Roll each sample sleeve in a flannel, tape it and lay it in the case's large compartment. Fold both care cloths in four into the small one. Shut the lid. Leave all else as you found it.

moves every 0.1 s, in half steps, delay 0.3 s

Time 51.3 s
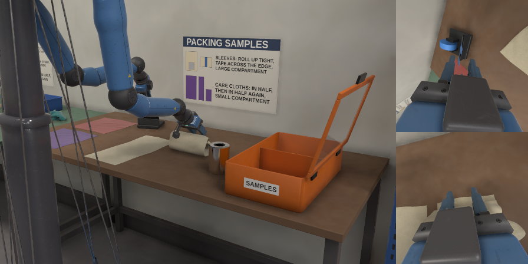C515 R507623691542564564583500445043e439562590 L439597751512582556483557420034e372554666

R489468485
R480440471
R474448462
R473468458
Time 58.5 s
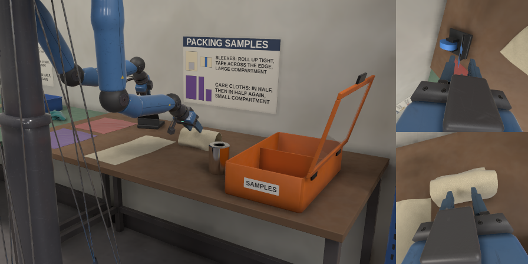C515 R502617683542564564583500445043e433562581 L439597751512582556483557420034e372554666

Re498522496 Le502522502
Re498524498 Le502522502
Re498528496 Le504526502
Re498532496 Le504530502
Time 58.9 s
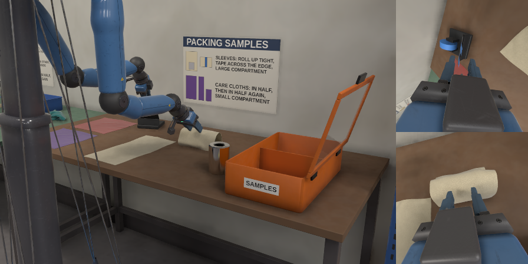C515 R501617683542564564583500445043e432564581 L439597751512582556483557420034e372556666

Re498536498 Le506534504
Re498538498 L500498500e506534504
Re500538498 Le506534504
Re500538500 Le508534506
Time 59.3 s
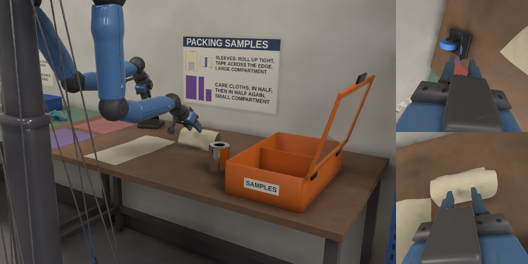C515 R501616683542564564583500445043e432570580 L439597751512582556483557420034e373562667

Re500540500 Le508534506
Re502540502 Le510534507
Re502540502 Le509534509
Re502540504 Le509534509
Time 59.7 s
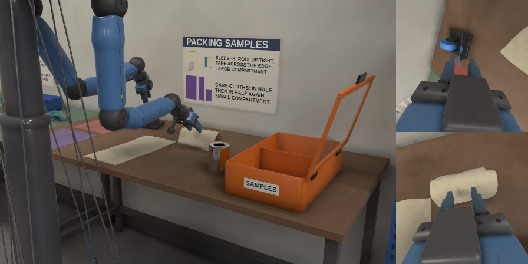C515 R501616683542564564583500445043e432579580 L439597751512582556483557420034e374569668

Re504540504 Le509534509
Re504540506 Le511532509
Re504540506 Le511532509
R500500500e506538506 Le511530509
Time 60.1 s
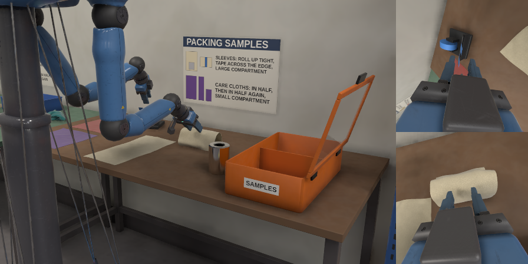C515 R501616683542564564583500445043e432588580 L439597751512582556483557420034e376577670

Re506532506 L500500500e509526509
Re504526506 Le508520506
Re504520504 Le506516504
hold
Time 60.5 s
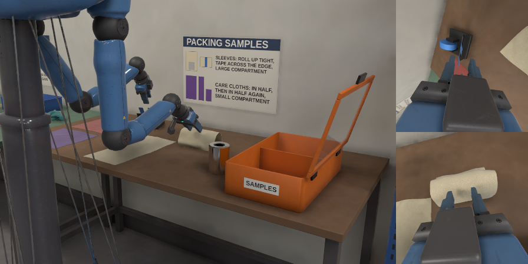C515 R501617683542564564583500445043e433597581 L439597751512582556483557420034e378584672

R500502500e502510502 Le502508502
hold
L500502500
hold
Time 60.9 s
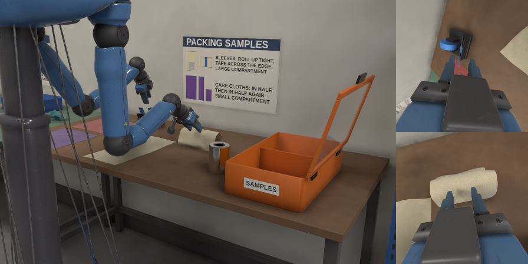C515 R501616683542564564583500445043e434601582 L439597751512582556483557420034e380587673

hold
R500502500
R506508506
R509516515
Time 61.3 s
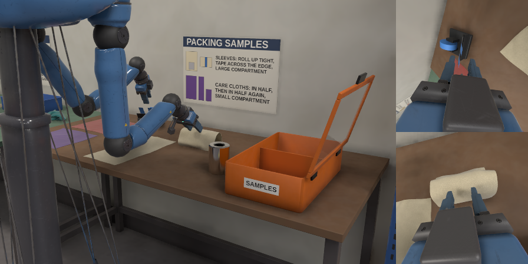C515 R502617683542564564583500445043e434602583 L439597751512582556483557420034e380588673

R513520519
R513518519
R513504521
R515492523
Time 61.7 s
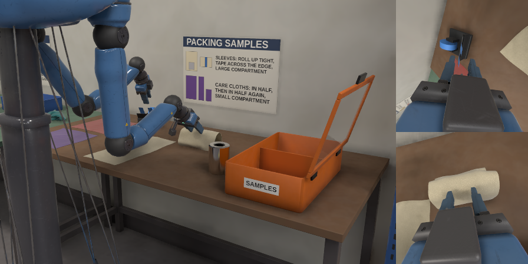C515 R503619686542564564583500445043e435602584 L439597751512582556483557420034e380588673

R516490525
R518488525
R518490527
R518492529
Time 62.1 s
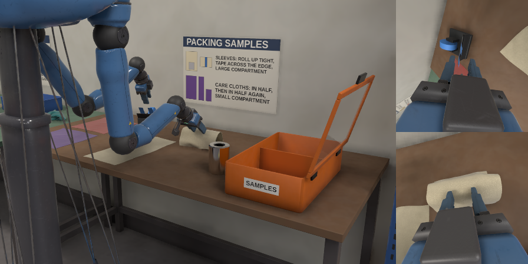C515 R506620690542564564583500445043e437602588 L439597751512582556483557420034e380588673

R518494527
R518494527
R518496529
R518500529
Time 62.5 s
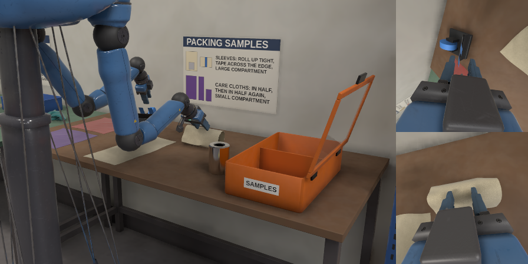C515 R510618697542564564583500445043e442601595 L439597751512582556483557420034e380588673

R518502529
R520506527
R520510527
R518512527 L500500500
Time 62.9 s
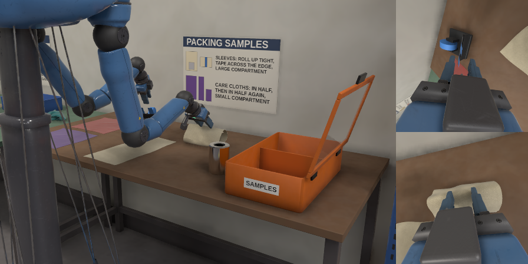C515 R515617703542564564583500445043e446599601 L439597751512582556483557420034e380588673

R518518525
R516520525
R517524523
R517528523
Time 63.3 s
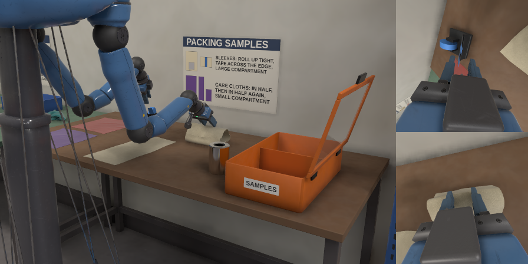C515 R519617710543563565583500445043e450597607 L439597751512582556483557420034e380588673

R509526513
hold
hold
hold
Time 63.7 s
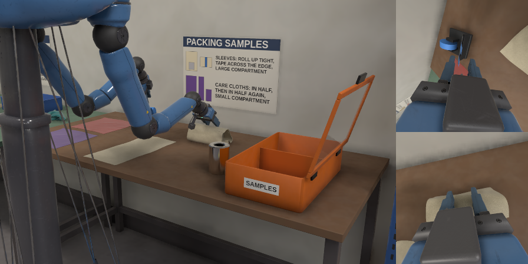C515 R523620715543564564583500445043e453594612 L439597751512582556483557420034e380588673

hold
hold
hold
hold
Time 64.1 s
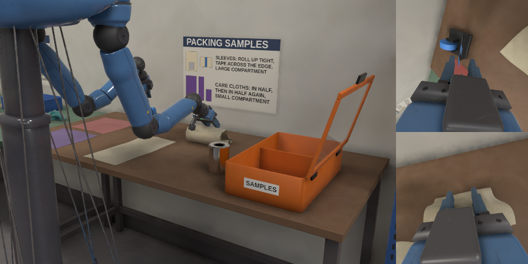C515 R523621715542564564583500445043e454594612 L439597751512582556483557420034e380588673

R493478488
R484458475
R473468458
R463486448
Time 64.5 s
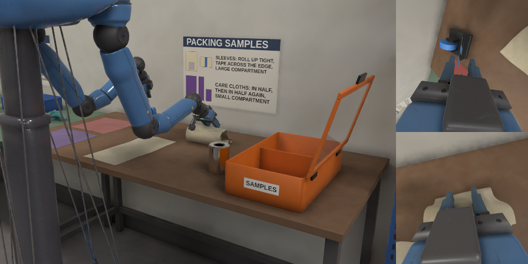C515 R523621715542564564583500445043e454594612 L439597751512582556483557420034e380588673

R465496448
R473498456
R486504475
R496510494
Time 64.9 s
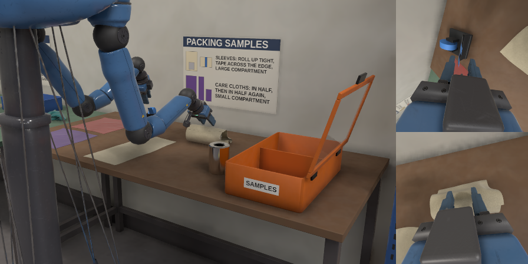C515 R516615705542564564583500445043e449598605 L439597751512582556483557420034e380588673

R502514504
R503516508
R509508515
R515498521
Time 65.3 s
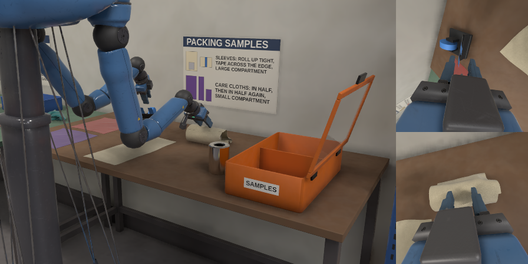C515 R513616701542564564583500445043e445599600 L439597751512582556483557420034e380588673

R516498525
R516498525
R516500525
R516502525
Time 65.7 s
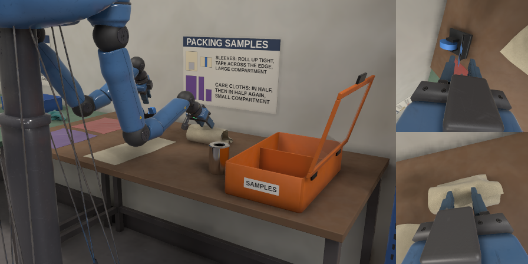C515 R516617704542564564583500445043e447599602 L439597751512582556483557420034e380588673

R516504525
R515504523
R507494510
R500484498
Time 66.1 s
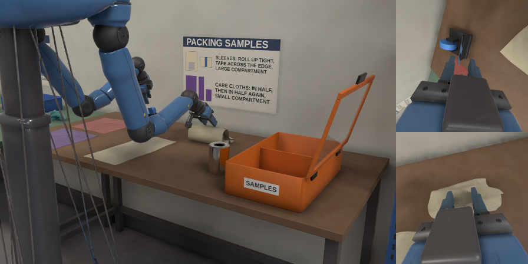C515 R519617710542564564583500445043e450597607 L439597751512582556483557420034e380588673

R494476494
R495476492
R496484494
hold
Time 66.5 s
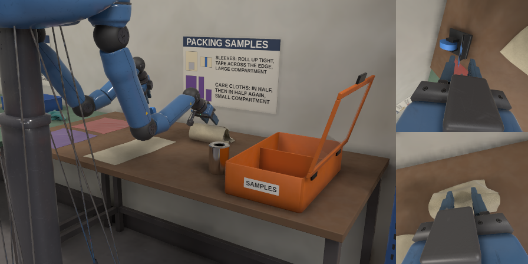C515 R521615712542564564583500445043e452595610 L439597751512582556483557420034e380588673

hold
hold
hold
hold
